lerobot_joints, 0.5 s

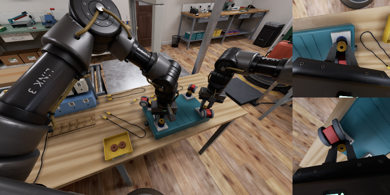R joints 102 25 -112 81 -75 13 153, 598 -245 109, 0 0 -100, 14 99 0, 24. L joints 116 -9 -129 98 -44 20 -154, 476 -10 108, 0 0 -100, -17 99 0, 25. Torso joints 702. Base. Camera 131 13 601, 70 11 -70, 16 -99 0
{"right_j1.pos": 101.5, "right_j2.pos": 24.9, "right_j3.pos": -112.3, "right_j4.pos": 80.7, "right_j5.pos": -74.7, "right_j6.pos": 12.9, "right_j7.pos": 153.3, "right_grip.pos": 22, "left_j1.pos": 116.3, "left_j2.pos": -8.8, "left_j3.pos": -128.7, "left_j4.pos": 97.9, "left_j5.pos": -44.5, "left_j6.pos": 20.4, "left_j7.pos": -154.4, "left_grip.pos": 23, "t1.pos": 701.7, "forward.pos": 0.0, "left.pos": 0.0, "turn_left.pos": 0.0}

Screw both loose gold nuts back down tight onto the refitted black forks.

{"right_j1.pos": 100.9, "right_j2.pos": 24.9, "right_j3.pos": -111.2, "right_j4.pos": 80.3, "right_j5.pos": -75.4, "right_j6.pos": 12.5, "right_j7.pos": 167.6, "right_grip.pos": 35, "left_j1.pos": 117.4, "left_j2.pos": -9.7, "left_j3.pos": -130.7, "left_j4.pos": 97.8, "left_j5.pos": -41.8, "left_j6.pos": 21.3, "left_j7.pos": -168.1, "left_grip.pos": 37, "t1.pos": 702.5, "forward.pos": 0.0, "left.pos": 0.0, "turn_left.pos": 0.0}
